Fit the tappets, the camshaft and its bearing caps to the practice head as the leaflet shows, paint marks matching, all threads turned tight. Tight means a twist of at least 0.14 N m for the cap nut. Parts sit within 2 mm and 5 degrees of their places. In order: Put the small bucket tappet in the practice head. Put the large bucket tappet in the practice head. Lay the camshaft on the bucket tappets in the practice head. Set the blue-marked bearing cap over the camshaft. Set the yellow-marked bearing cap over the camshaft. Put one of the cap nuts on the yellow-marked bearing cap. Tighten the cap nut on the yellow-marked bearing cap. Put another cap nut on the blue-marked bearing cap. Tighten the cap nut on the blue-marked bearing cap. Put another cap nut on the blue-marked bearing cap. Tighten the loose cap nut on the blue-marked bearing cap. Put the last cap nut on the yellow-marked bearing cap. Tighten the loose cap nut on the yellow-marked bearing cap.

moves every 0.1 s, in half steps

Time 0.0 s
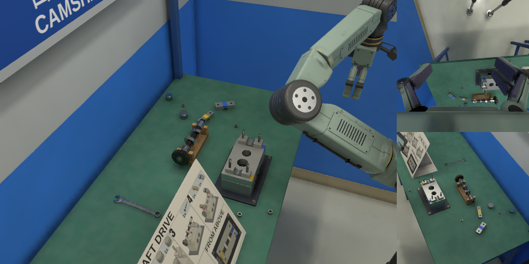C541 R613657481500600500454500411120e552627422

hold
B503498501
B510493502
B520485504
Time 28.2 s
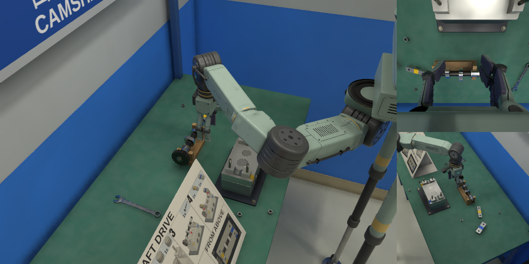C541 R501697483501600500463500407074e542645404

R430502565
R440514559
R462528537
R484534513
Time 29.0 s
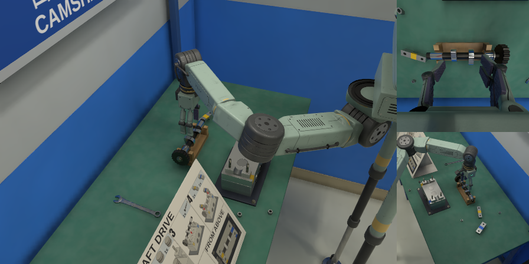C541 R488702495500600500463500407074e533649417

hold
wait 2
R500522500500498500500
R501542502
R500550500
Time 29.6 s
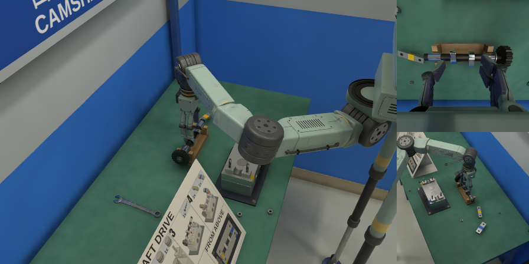C541 R488707495500600500463500407074e533651417

R500542500
R502526499
hold
hold
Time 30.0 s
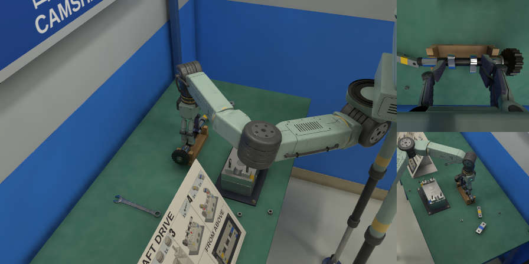C541 R488713495500600500463500407074e533653416

R498498501500500500474
hold
R500500500
hold
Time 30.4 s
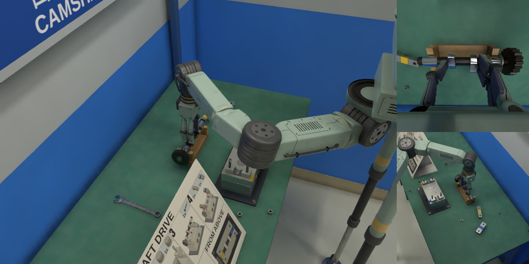C541 R488712495500600500463500407060e533653417

hold
hold
hold
hold
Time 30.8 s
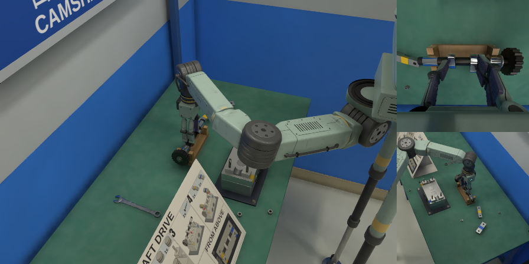C541 R488712495500600500463500407060e533653417

R500468500
R503434498
R512404490
R527398480
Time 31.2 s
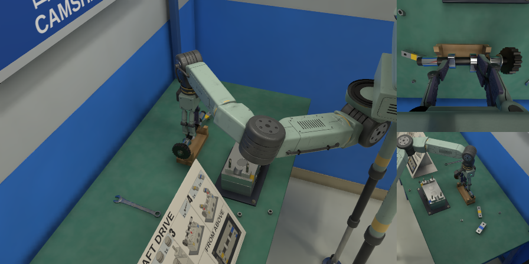C541 R490700494501600501463501407060e534649416

R548408464e535446465
R565430450e544458447
R577448442e551472435
R578458441e554480436
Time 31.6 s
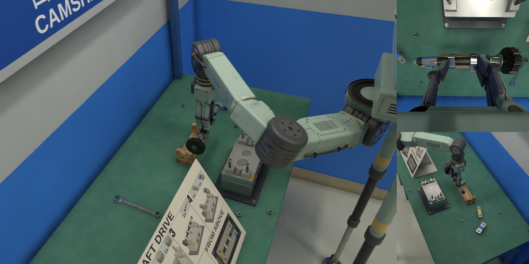C541 R504687483500600501463501407060e543641405

R579462438e559480437
R579460438e562484438
R582460439e564486441
R578466441e565490445
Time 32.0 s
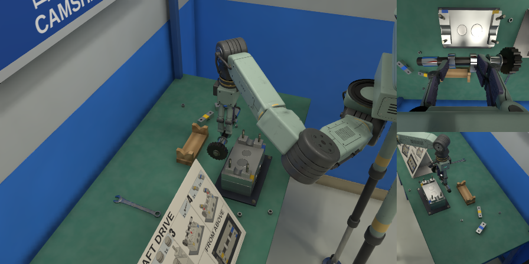C541 R520681471500600501463501407060e556639391

R573492444e561504448
R563520451e555518452
R538542470e533526466
R516550487e513526480
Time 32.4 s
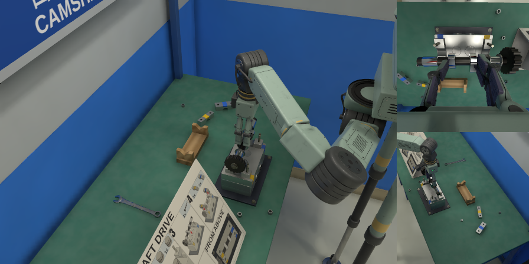C541 R531687462500600501463501407060e567643381

R503548498e497520495
R501540502e495516496
R503520501e499504498
Re500498500
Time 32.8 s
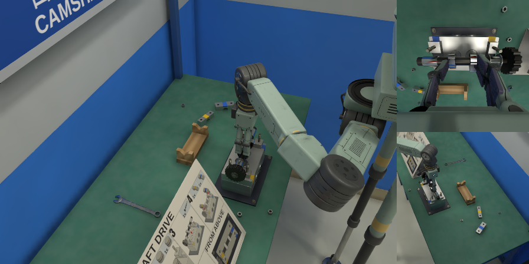C541 R532695462501600501463501407060e567647380

hold
hold
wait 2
R500492500497500502500
hold
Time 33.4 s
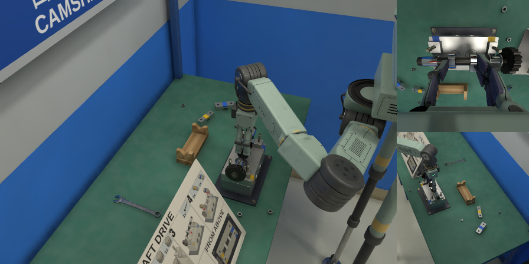C541 R531695462500600501463501407060e567647380

hold
hold
R499500498494500502500
R499508498492500503500
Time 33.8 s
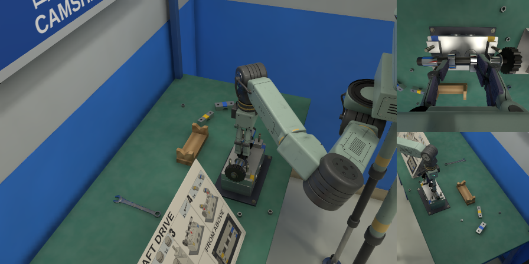C541 R531696462499600498463498407060e566647380

R502512499
R502510499497500502500
R502510499
R500508500
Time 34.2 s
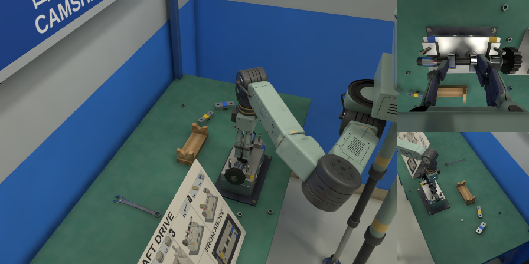C541 R531700462499600497463497407060e566648380

R500502500
hold
R500494500
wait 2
R500502500500500500510
R500502500500500500508
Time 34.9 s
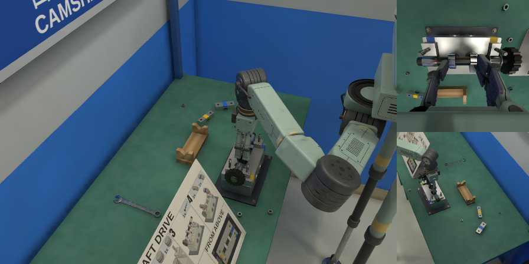C541 R531701462499600497463497407060e565648380

hold
R500500500
hold
hold
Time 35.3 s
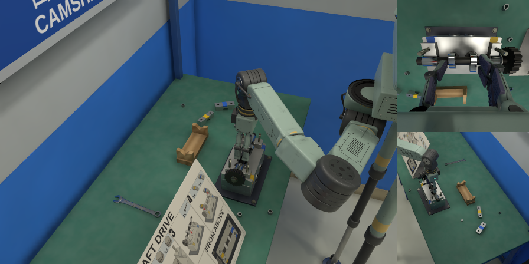C541 R531701462499600497463497407068e565648380

R501466502500488500500
R499434510500474500527e503452512
R497432531501458502500e493436529
R493452558501446502500e475434545
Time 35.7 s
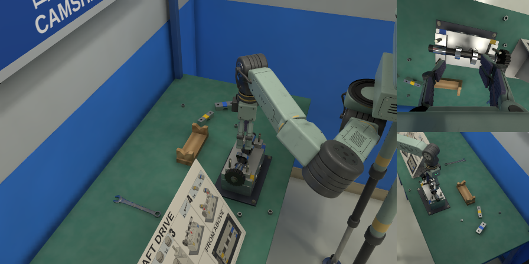C541 R531689467498600497486497401077e565640383

R489482584503440501500e445458565
R487506600503442501500e423488575
R488520609503442501500e409512584
R490522608501444502500e419510587
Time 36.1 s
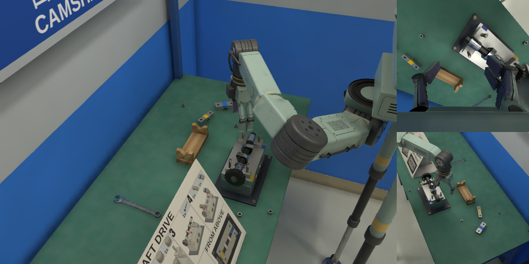C541 R528690488500600498529498404095e550635399

R488522609501444502500e423518594
R487520607503444501500e437510594
R486522610504444502500e443516595
R486522610502444503500e448520599
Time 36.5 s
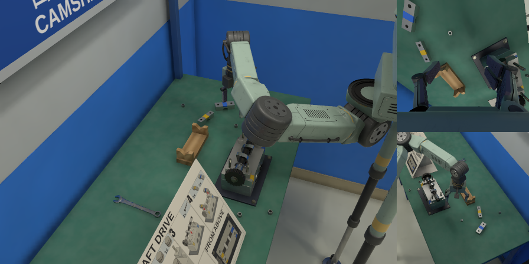C541 R526695511500600498565499424095e536637420

R490522608503444501500e461512600
R487522607503444501500e473498601
R487520607502444503500e481496601
R486522610502444503500e486500603
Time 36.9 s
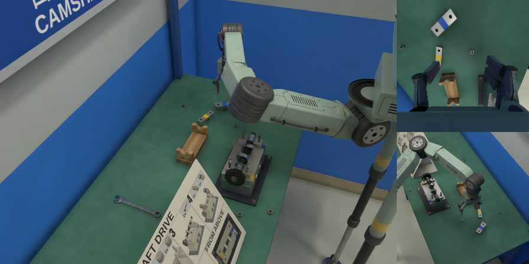C541 R523699534500600498590499456095e529638442

R488526606503444501500
R486532603503440501500
R489550584504438502500
R493566558504444502500
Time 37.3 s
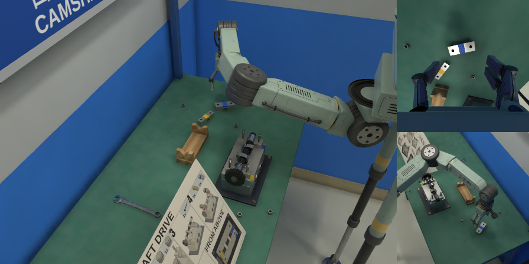C541 R521708553500600499600500498095e528641462

R495566529503458501500
R498554511501474502500
R497528499501490502500
R501510497
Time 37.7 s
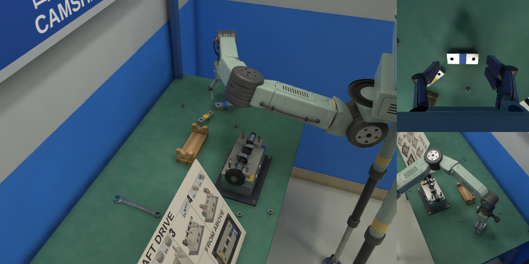C541 R521717556500600500599500515095e527645466

hold
hold
hold
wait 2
R498518501
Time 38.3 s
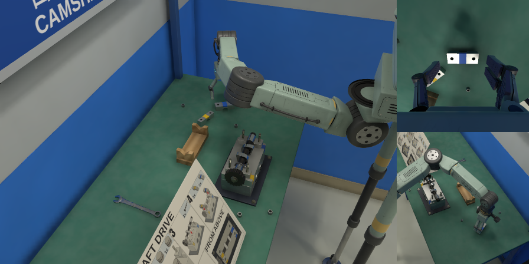C541 R521717556500600500599500515095e527645466

R497536499
R497544499
R499538498
R500534500
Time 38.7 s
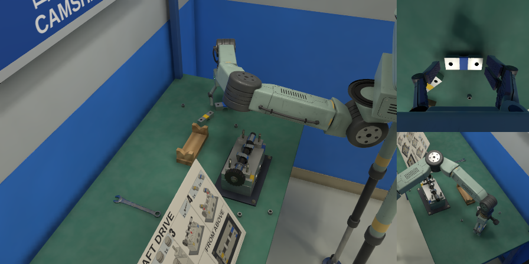C541 R520725555500600500599500515095e526649466

R501530502
R500520500
hold
R502500499
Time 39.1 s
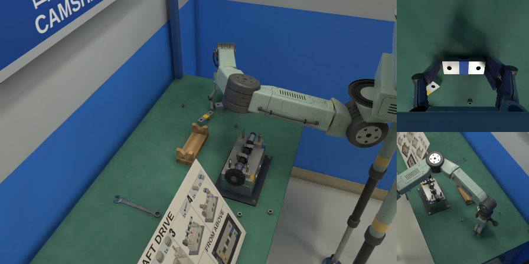C541 R520729555500600500599500514095e526651467

R502500499500500500473
R500500500
hold
hold
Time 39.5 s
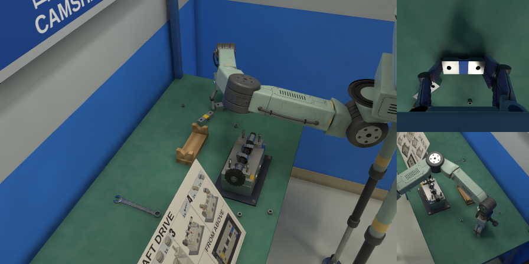C541 R521729555500600500599500514080e526651467

hold
hold
hold
hold
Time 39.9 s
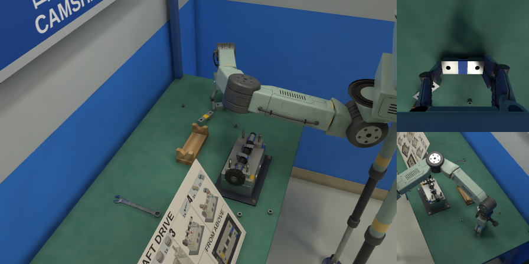C541 R521729555500600500599500514079e526651467

R499464496500504500500
R503430486500510500500
R509412463500516500500
R516422437500518500500
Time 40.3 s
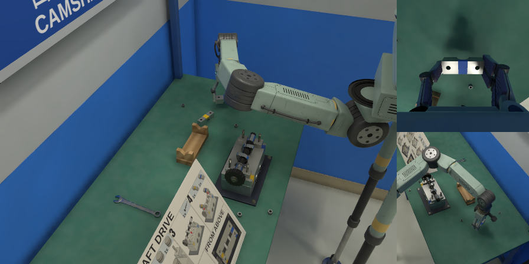C541 R522715550500600500600500506079e527645462

R518440414500518500500
R523452401499518498500e506486400
R524458398499516498500e507508397
R523460396499516498500e515502396
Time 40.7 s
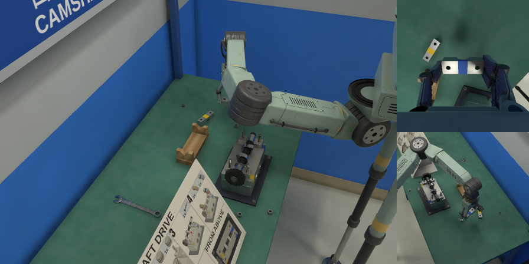C541 R526705530499600501600501494079e529641442

R523460394499516498500e527492399
R524460395497516499500
R524462398498516497500
R523460396498518497500
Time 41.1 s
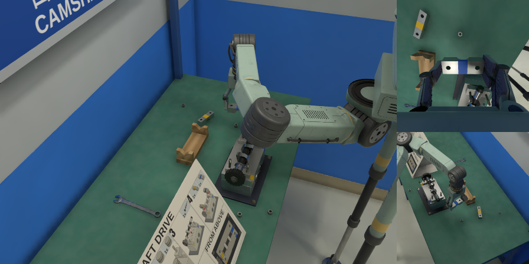C541 R531696508500600501598500482079e535639420

R523460394499518498500
R524460395497516499500
R524462398497516499500
R523470404499516498500e567504417
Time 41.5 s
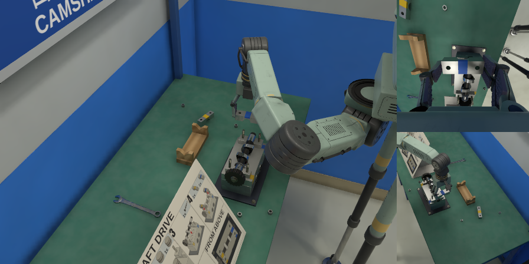C541 R536688486499600501595501469079e548640399

R516500430499514498500e551510440
R510530460499512498500
R503530486
hold
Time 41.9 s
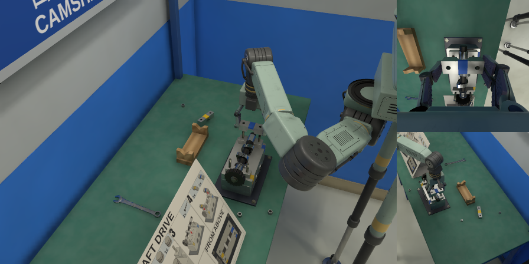C541 R538692478500600500593500463079e555643390

R502500499
hold
hold
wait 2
R500502500
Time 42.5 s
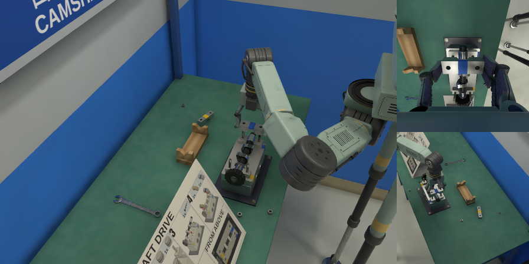C541 R538692478500600500593500463079e555643390

R500508500
R500512500
R500512500
R500518500
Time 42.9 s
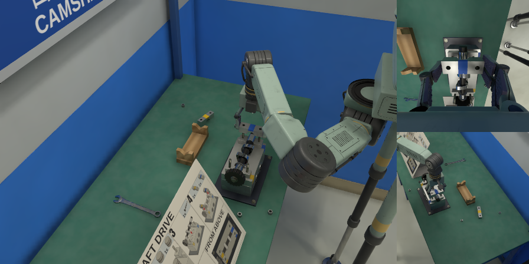C541 R538695478500600500593500463079e554644390

R500526500
R500532500
R500532500
R500526500
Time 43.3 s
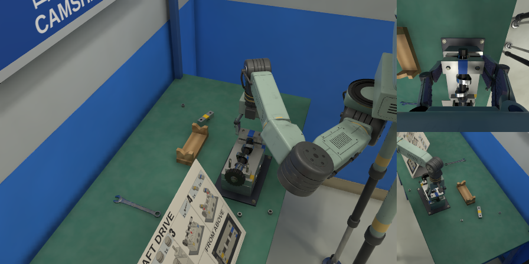C541 R538701478500600500593500463079e554647390

R500518500500502500500
R500510500
hold
hold
R500502500500500500510
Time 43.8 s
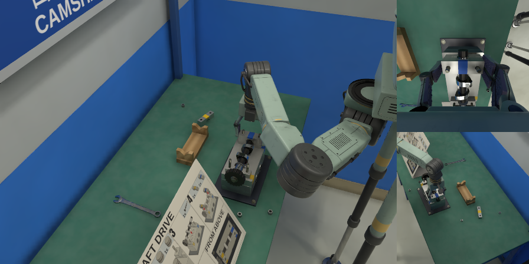C541 R538703478500600500593500462079e553648390

hold
hold
hold
hold
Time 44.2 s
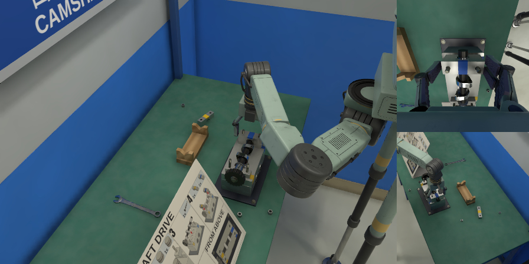C541 R538703478500600500593500462090e553648390

hold
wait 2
R500464500500496500500
R498430504500492500505
R491420515500476500500
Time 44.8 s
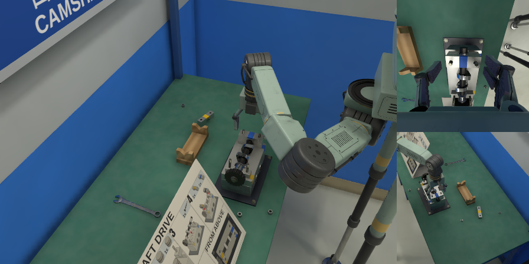C541 R538694479500600500594500467091e554645390

R480438532500460500500
R464476555499452498500
R450508574500452500500e446482571
R444530585500454500500e431512581
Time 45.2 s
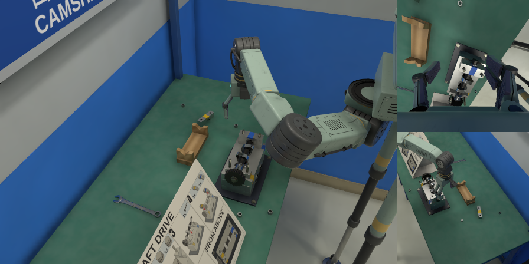C541 R529690492501600500600499500095e548636401

R443538588500456500500e437514582
R443540588501458502500e448504585
R445538587501458502500e455502585
R444540590501456502500
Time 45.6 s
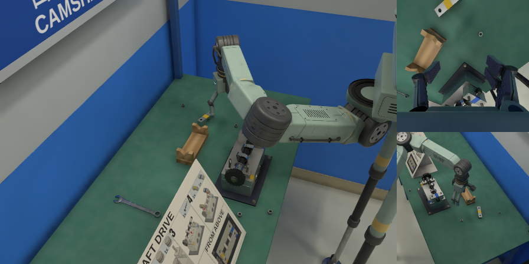C541 R518698510502600500595499532095e536638419

R443540588499456503500
R441540589501458504500
R443542588502458503500
R449546579501458502500
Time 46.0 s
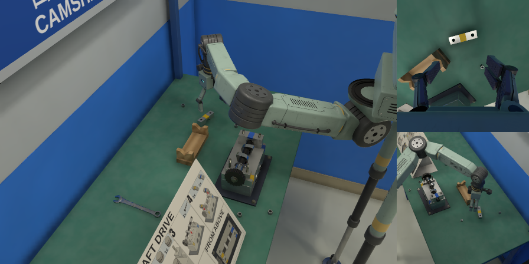C541 R506707528501600499581500559095e529641439

R454550569501458502500
R471552543501468502500
R488546518501482502500
R498530504501492502500
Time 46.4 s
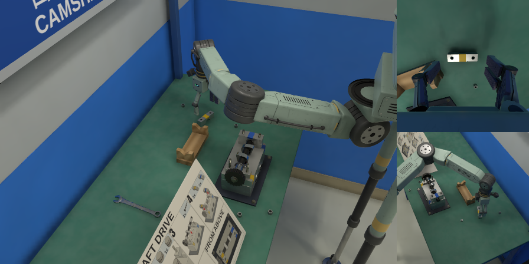C541 R501716536501600499567500574095e526646450

R500510500
hold
hold
hold
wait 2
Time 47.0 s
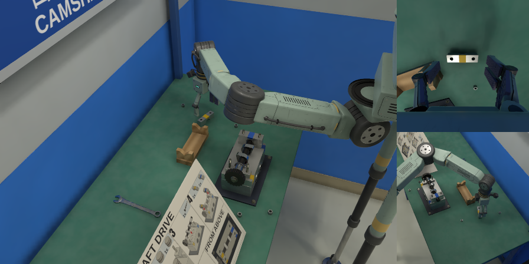C541 R501717536500600500567500574095e526646450

R499518498
R499536498
R499544498
R500540500
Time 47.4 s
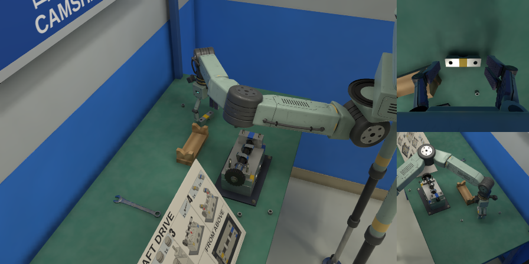C541 R501724536501600500567500574095e525649450

R500534500501498502500
R500530500
R500518500
hold
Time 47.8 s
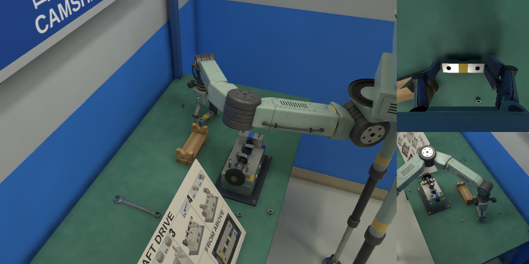C541 R501729536500600500566500575095e525652450

hold
R500500500500500500474
hold
hold
hold
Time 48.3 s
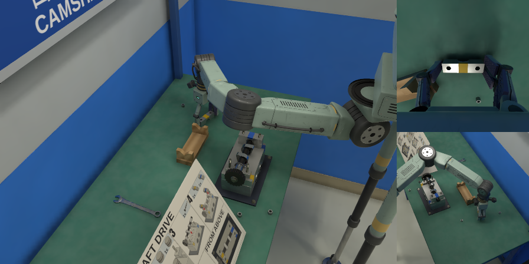C541 R501729536500600500566500575082e525652450

hold
hold
hold
hold
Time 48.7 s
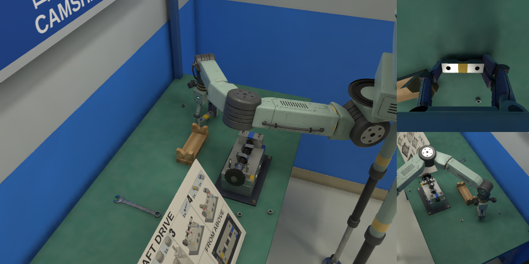C541 R501729536500600500566500575079e525652450

R501464497500508500500
R503428493500518500500
R505404485500526500500
R507402471499532498500
